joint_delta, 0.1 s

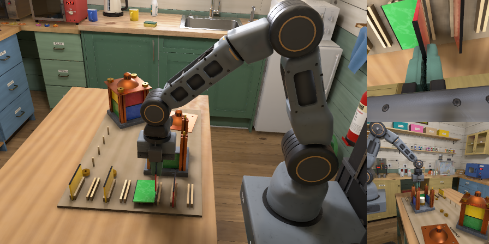R joints 5 13 121 0 46 85, 432 -31 118, 0 1 -100, -100 1 0, 3. Torso joints 512. Base. Camera 363 598 649, 1 -86 -52, -100 -4 5

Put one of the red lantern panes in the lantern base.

R515458463499581486497 B500500500
